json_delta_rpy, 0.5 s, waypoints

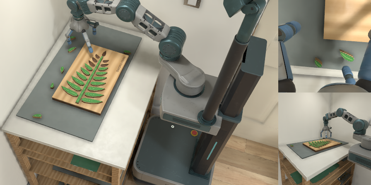R 699 -157 74, -3 -8 -100, 69 72 -8, 129, tips 0 -73 158, 124 0 139, 0 75 158, -123 0 139. Base. Camera 91 1109 1491, 11 -58 -81, -95 -29 8

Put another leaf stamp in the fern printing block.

{"arm": {"position": {"x": 13.8, "y": 29.3, "z": -0.3}, "rotation": {"roll": 2.8, "pitch": -2.4, "yaw": -51.3}, "grip": 0.53, "thumb": {"thumb_x": 0.0, "thumb_y": 23.7, "thumb_z": 0.0}, "index": {"index_x": -0.2, "index_y": 0.0, "index_z": -0.2}, "middle": {"middle_x": 0.0, "middle_y": -22.9, "middle_z": 0.0}, "ring": {"ring_x": -0.3, "ring_y": 0.0, "ring_z": -0.3}}}
